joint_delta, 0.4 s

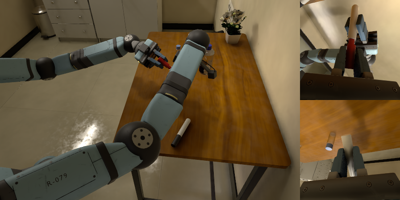R joints 81 6 -65 39 -95 89 -89, 815 -72 134, -4 36 -93, -88 -46 -14, 16. L joints 60 13 -46 64 116 -51 81, 778 -4 174, 16 -98 -11, 84 8 54, 19. Torso joints 140. Camera 346 -556 642, 40 60 -69, 80 -59 -5

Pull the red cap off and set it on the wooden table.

R499500499483499496482484 L496523503536499501523481
